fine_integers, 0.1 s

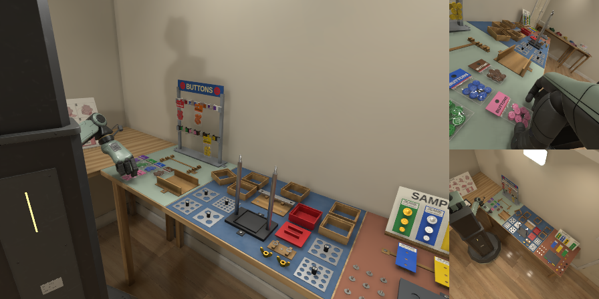R 217 -344 21, 4 -14 -99, -97 -25 0, 33, tips 21 20 133, 21 92 135, 8 53 90, -13 48 80. Base. Camera -827 -32 552, 72 -60 -36, -63 -78 4
21674,-34365,2121,24060,-18735,1723,3312,2115,2016,13273,2108,9220,13470,753,5257,8953,-1324,4834,7996,0,0,0

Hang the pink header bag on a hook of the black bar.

21706,-34605,1154,24550,-19084,600,3278,2113,2015,13273,2132,9199,13461,751,5258,8963,-1390,4843,8009,-2,0,1
